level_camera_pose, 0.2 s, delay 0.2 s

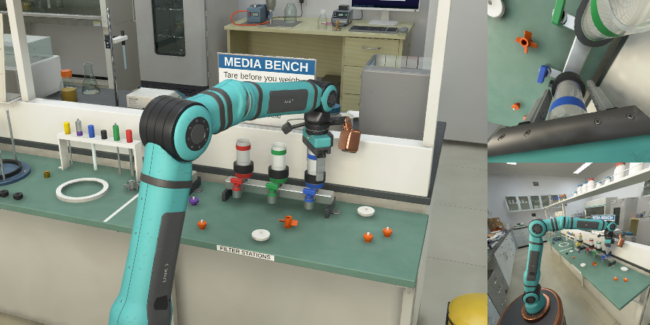R 197 676 1551, 0 100 0, -22 0 98, 68. Camera 796, 0 38 92, 100 1 0
R549669638500600500478500598068

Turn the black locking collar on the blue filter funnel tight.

R549669638500600500546500589023
